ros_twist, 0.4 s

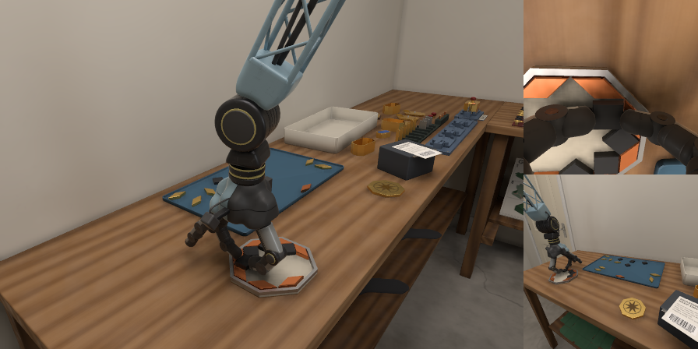R 719 191 21, 8 -4 -100, 93 -36 9, 22, tips 0 -26 158, 30 113 166, 0 19 160, -30 113 166. Camera 515 715 445, 28 -87 -41, -96 -30 -2

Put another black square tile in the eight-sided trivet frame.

twist: {linear: {x: 0.004, y: 0.000, z: -0.008}, angular: {x: 0.00, y: 0.00, z: 0.00}}
gripper: {position: 0.006}
thumb: {thumb_x: 0.000, thumb_y: 0.000, thumb_z: 0.000}
index: {index_x: 0.000, index_y: 0.000, index_z: 0.000}
middle: {middle_x: 0.000, middle_y: 0.000, middle_z: 0.000}
ring: {ring_x: 0.000, ring_y: 0.000, ring_z: 0.000}
